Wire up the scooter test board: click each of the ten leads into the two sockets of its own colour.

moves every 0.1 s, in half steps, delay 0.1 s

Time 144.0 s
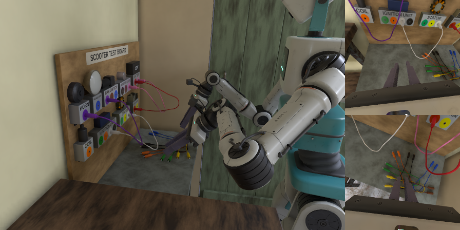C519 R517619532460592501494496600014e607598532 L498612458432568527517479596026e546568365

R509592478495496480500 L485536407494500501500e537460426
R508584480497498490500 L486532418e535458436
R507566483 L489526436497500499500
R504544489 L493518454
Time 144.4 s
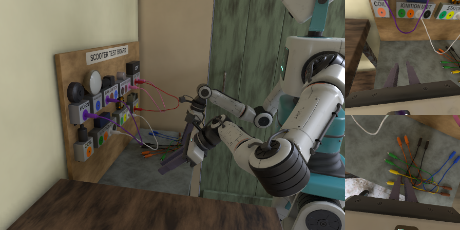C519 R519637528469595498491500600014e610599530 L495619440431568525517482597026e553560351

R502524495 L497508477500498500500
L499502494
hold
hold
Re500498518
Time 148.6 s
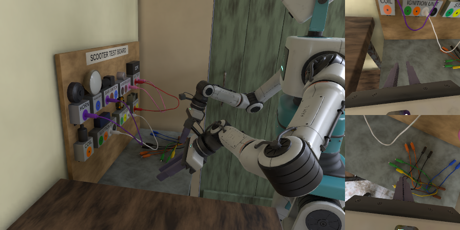C519 R515623518465593498491499600001e601586553 L494620437431568524517482597026e554559349

R494414505501500506500
R495414509502500508500
R495414513501500506500
R496416515500500504500e472466516
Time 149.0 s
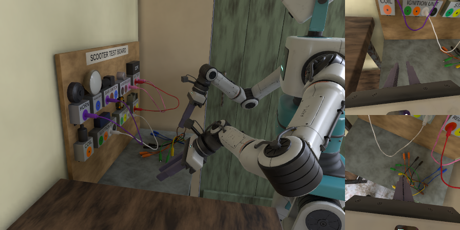C519 R514604519459591499491497600001e596581554 L494620437431568524517482597026e554559349

R495416507500500504500e467446528
R494418496e462428536
R494428487e463426529
R496446487e470436521
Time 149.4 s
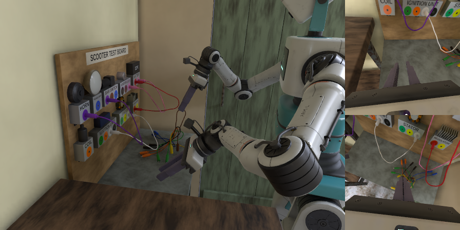C519 R513586520457590499491497600001e588567561 L494620437431568524517482597026e554559349

R496470491e484462512
hold
hold
hold
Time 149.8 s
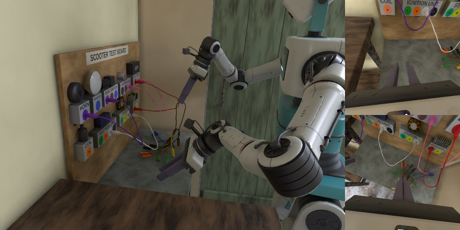C519 R513580518457590499491497600001e586562562 L494620437431568524517482597026e554559349

hold
hold
hold
hold
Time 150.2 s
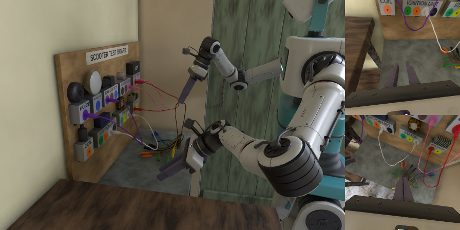C519 R513580518457590499491497600001e586562562 L494620437431568524517482597026e554559349

hold
hold
hold
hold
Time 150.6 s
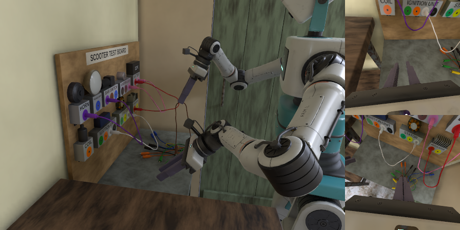C519 R513580518457590499491497600001e586562562 L494620437431568524517482597026e554559349

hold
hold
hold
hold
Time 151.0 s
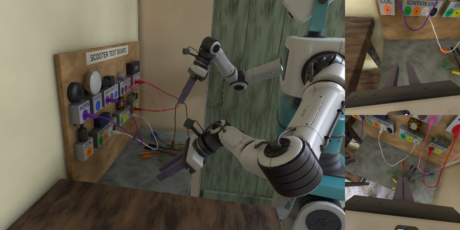C519 R513580518457590499491497600001e586562562 L494620437431568524517482597026e554559349

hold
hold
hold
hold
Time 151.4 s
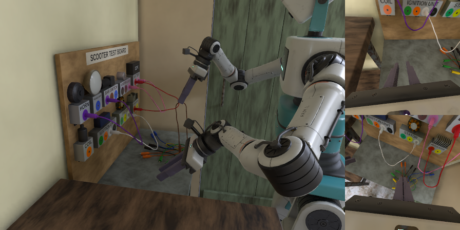C519 R513580518457590499491497600001e586562562 L494620437431568524517482597026e554559349

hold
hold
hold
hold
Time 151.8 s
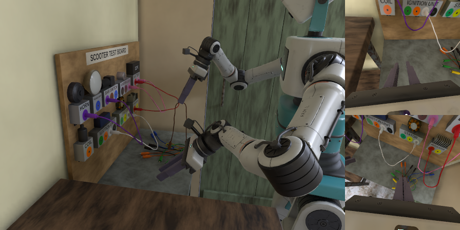C519 R513580518457590499491497600001e586562562 L494620437431568524517482597026e554559349

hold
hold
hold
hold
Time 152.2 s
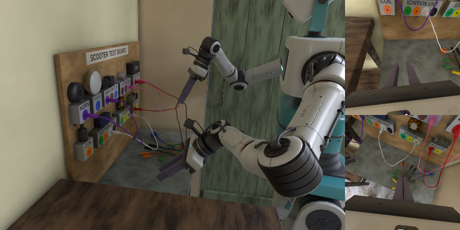C519 R513580518457590499491497600001e586562562 L494620437431568524517482597026e554559349

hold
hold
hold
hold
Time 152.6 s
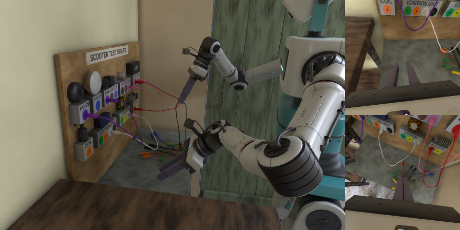C519 R513580518457590499491497600001e586562562 L494620437431568524517482597026e554559349

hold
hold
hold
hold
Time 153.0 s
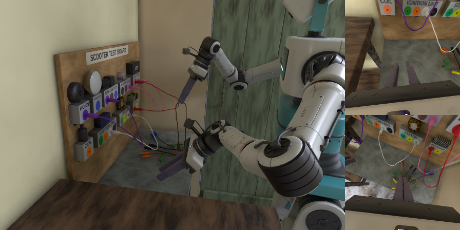C519 R513580518457590499491497600001e586562562 L494620437431568524517482597026e554559349

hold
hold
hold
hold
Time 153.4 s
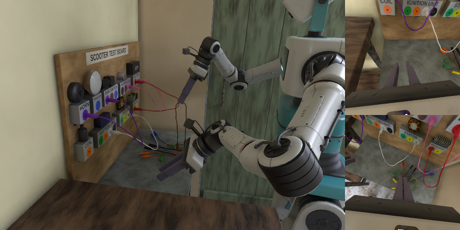C519 R513580518457590499491497600001e586562562 L494620437431568524517482597026e554559349

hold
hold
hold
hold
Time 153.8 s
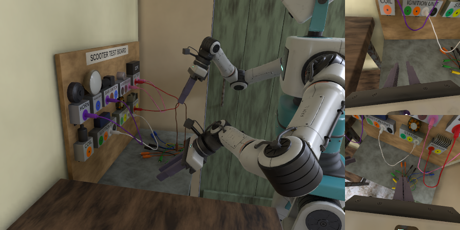C519 R513580518457590499491497600001e586562562 L494620437431568524517482597026e554559349

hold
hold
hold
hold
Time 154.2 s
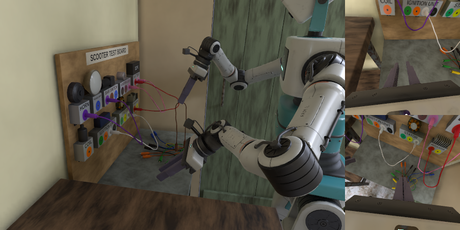C519 R513580518457590499491497600001e586562562 L494620437431568524517482597026e554559349

R498500496501502502500
R494500492499504503500e497492504
R488500486498506505500e496488504
R484500481497508508500e494492496
R478502473496510511500e490502485
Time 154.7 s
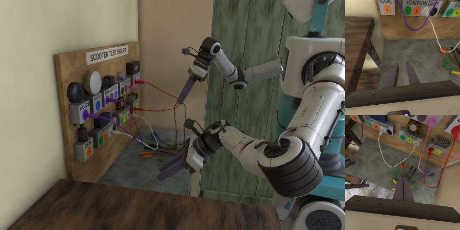C519 R511581516454589500495498600001e585561562 L494620437431568524517482597026e554559349

R470504466495514513500e486506476
R466506459495518513500 L500502500
R462504454495520516500
R457504450494522519500
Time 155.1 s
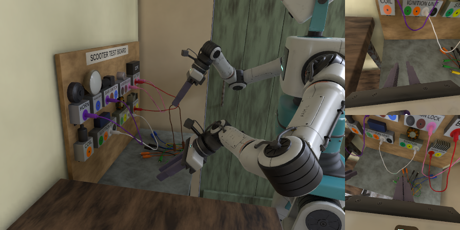C519 R504581508446584503507501600001e581563555 L494620437431568524517482597026e554559349

R453504445493522521500
R452504443494524523500
R452504443494524523500
R453504445493524521500
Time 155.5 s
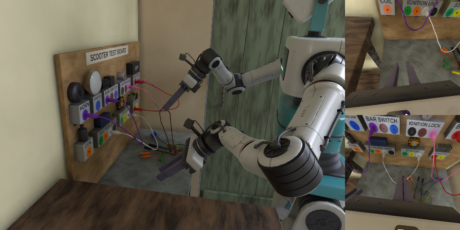C519 R494582496435575510524508597001e576565543 L494620437431568524517483597026e554559349

R454504447493524521500
R456504448495522521500
R458504451494520519500
R464504458495518516500e487492446
